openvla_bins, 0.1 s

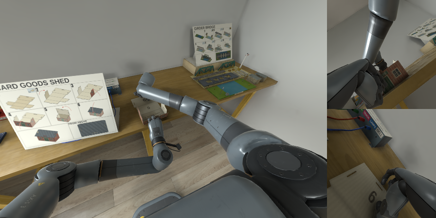R -133 -86 804, 15 62 77, -58 -57 58, 28, tips 17 16 108, 27 77 109, 6 44 75, -13 40 67. L -46 67 620, -22 -18 96, 16 96 22, 0, tips 24 -44 81, 23 -46 123, 6 -44 75, -13 -40 67. Base. Head -21 46. Camera 521, 0 -69 -72

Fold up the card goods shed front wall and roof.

129 128 127 128 129 128 72 128 128 128 128 128 128 128 128 128 128 128 128 128 128 128 128 128 128 0 128 128 128 128 128 128 128 129 129 128 128 128 128 128 128 128 128
